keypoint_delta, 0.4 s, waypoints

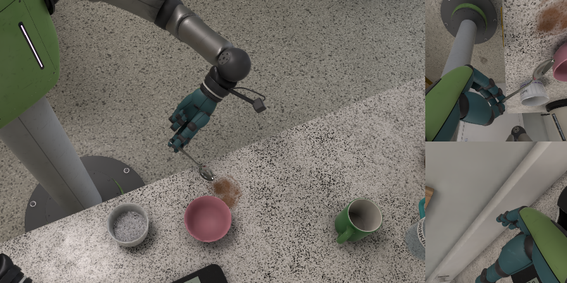R -107 651 12, 99 15 5, -2 42 -91, 96, tips 15 -12 123, 21 106 124, 4 106 125, -13 107 122, -28 104 102. L -33 838 415, -60 8 -80, 18 -95 -24, 0, tips 16 -39 124, 24 -52 125, 5 -50 125, -10 -43 56, -22 -42 51. Camera 954, 5 89 45, 100 -6 0

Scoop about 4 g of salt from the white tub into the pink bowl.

R500500500 L444473450483502514477498520t501487496i498505498m500505497r500500500l500500500
